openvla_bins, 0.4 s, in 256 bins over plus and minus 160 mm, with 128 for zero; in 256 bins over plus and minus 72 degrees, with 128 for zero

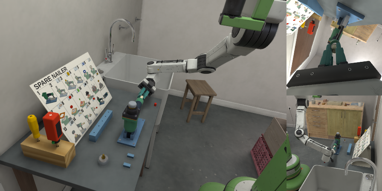R -10 8 1019, -34 58 -74, 74 65 18, 15. Base. Camera 657, 11 -85 -52

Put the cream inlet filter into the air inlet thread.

126 132 122 128 129 129 22 128 128 128
